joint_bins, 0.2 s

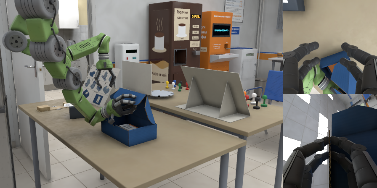R joints -46 14 14 19 20 137 113, 487 -108 194, 63 -65 42, 65 15 -74, 0, tips 18 -6 146, 18 6 145, -18 5 146, -18 -6 146. L joints 8 -32 85 55 131 139 -71, 451 233 216, 1 -7 -100, 98 -18 3, 44, tips 18 30 147, 18 -30 147, -18 -30 147, -18 30 146. Torso joints 810. Base. Camera 0 -1284 510, 40 89 -22, 91 -41 0

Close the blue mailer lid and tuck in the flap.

128 129 128 125 128 129 130 0 128 122 134 128 135 136 128 135 137 128 121 137 128 128 127 129 128 127 129 89 128 128 128 128 128 128 128 128 128 128 128 128 129 128 128 128
